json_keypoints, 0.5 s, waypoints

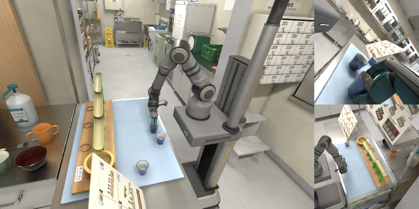R 335 23 41, 10 33 -94, 26 90 34, 42, tips 13 11 104, 18 66 105, 3 65 105. Base. Camera 534 706 651, -25 -81 -54, -97 25 6
{"arm": {"points": [323.3, -16.0, 153.9, 326.6, -4.9, 30.5, 342.8, 51.4, 51.7], "thumb": [12.6, 10.8, 104.5], "index": [18.0, 66.2, 105.0], "middle": [3.2, 65.1, 105.3]}, "base": [0.0, 0.0, 0.000]}

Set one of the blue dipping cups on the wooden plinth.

{"arm": {"points": [362.4, -79.0, 184.6, 373.4, -59.3, 64.5, 395.2, -21.4, 81.9], "thumb": [13.6, 22.5, 103.4], "index": [17.9, 59.3, 104.9], "middle": [4.0, 60.3, 104.4]}, "base": [0.2, 0.2, 0.000]}
